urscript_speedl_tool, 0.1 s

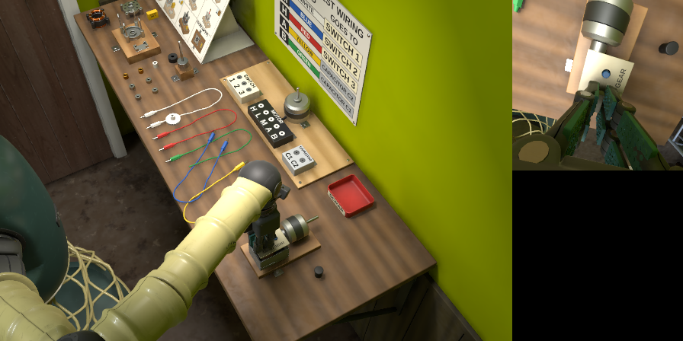R -16 1147 653, 0 100 -1, 48 -1 -88, 9. Camera 1246, -2 80 60, 100 2 0

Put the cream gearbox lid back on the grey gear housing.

speedl(in_tool([0.000, 0.005, 0.025, 0.00, 0.00, 0.00]), a=5)
rq_move(255)
